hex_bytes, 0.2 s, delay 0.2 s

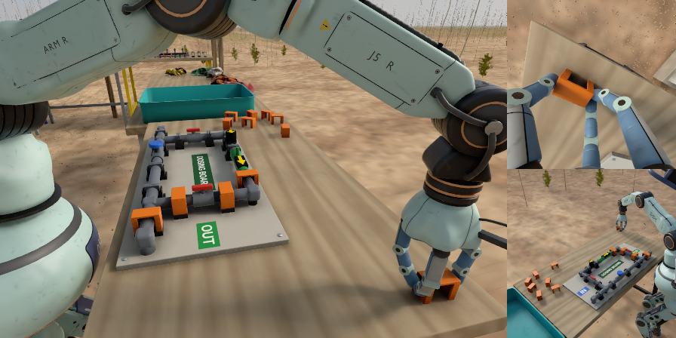R 246 343 325, 0 100 0, -99 -1 -16, 35, tips 0 -62 147, 7 3 148, -7 3 148. Base. Camera 1197, 0 43 90, 100 1 0

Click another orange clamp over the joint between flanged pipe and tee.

8088076DE800800800AC68009827716DE75861A92374D61A800800800
